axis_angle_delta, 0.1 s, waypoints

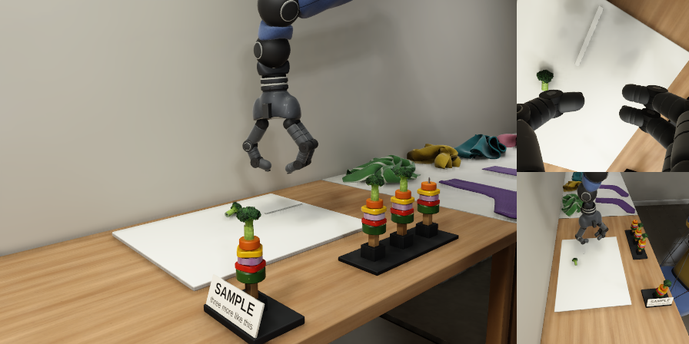R 800 -248 127, -4 0 -100, -100 -5 4, 43, tips 0 -34 159, 15 32 160, -15 32 161. Camera 291 642 349, 52 -82 -21, -85 -53 -4

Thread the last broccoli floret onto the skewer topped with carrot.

position: 2.7 0.5 -1.1; rotation: 0.11 -0.51 -0.85 1.6; gripper: 4.3; thumb: 0.0 0.0 0.0; index: 0.0 0.0 0.0; middle: 0.0 0.0 0.0
